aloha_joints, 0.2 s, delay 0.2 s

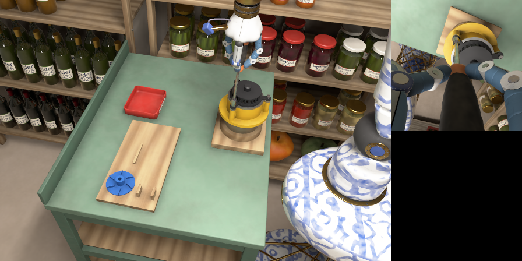R joints 18 5 -10 105 -1 71 71, 395 -179 316, -1 -2 -100, -15 -99 2, 19, tips 0 -15 145, 16 10 146, -15 9 146. Torso joints 587. Base. Camera 386 595 879, 10 -67 -73, -98 -18 3
[0.306, 0.083, -0.179, 1.826, -0.011, 1.236, 1.241, 0.13, 0.000, -0.015, 0.145, 0.016, 0.010, 0.146, -0.015, 0.009, 0.146, 0.587, 0.000, 0.000, 0.000]

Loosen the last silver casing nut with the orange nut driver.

[0.343, 0.064, -0.144, 1.850, -0.015, 1.205, 0.256, 0.02, 0.002, -0.004, 0.140, -0.009, -0.001, 0.131, 0.010, 0.001, 0.132, 0.587, 0.000, 0.000, 0.000]
